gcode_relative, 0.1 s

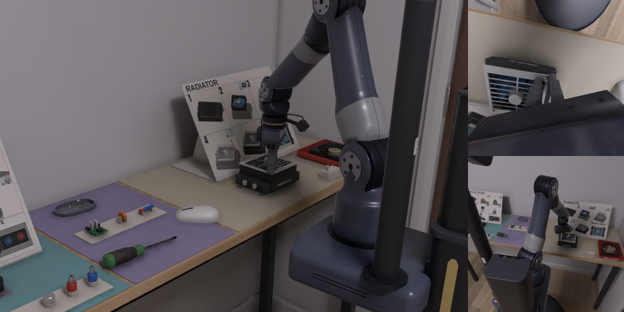R 413 -148 79, -1 1 -100, -41 91 1, 16. Base. Camera -452 1210 692, 56 -76 -34, -80 -60 3

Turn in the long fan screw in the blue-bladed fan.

G91 G1 X-0.6 Y-0.5 Z0.3 A0.1 B-0.5 C12.9 S16.0
